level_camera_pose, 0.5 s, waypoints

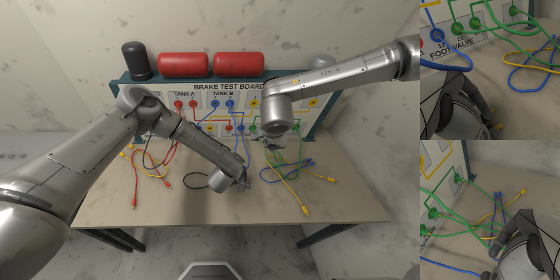R 194 461 421, -36 83 43, 92 39 1, 12, tips 16 31 123, 18 71 124, 7 47 80, -11 44 71. L 158 677 354, 39 91 -11, -28 0 -96, 6, tips 17 -35 122, 19 -67 124, 7 -47 80, -11 -44 72. Base. Head -1 47. Camera 703, 0 73 68, 100 0 0
R548615355464583543592539501012t500500500i500500500m500500500r500500500 L540669338539591489472500404006t500500500i500500500m500500500r500500500 B500500500 E500500

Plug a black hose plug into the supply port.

Ri501500500r500500499 L543676338540591489473501404002t500497500i500503500r500500499
